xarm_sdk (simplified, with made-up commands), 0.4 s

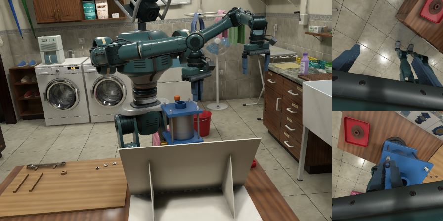R 536 16 1139, -1 1 -100, 31 -95 -1, 12. L 395 406 1168, 0 0 -100, 0 -100 0, 110. Base. Camera 1474 -508 1463, -87 37 -33, 41 91 -6
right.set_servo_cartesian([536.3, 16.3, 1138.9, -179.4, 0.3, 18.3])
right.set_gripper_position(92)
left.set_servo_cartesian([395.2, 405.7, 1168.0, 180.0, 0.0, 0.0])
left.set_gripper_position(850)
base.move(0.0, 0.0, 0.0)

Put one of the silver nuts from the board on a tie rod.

right.set_servo_cartesian([537.9, 14.3, 1121.1, -179.4, 0.3, 18.2])
right.set_gripper_position(0)
left.set_servo_cartesian([395.0, 405.5, 1168.2, 179.9, 0.0, 0.0])
base.move(0.2, 0.1, 0.0)
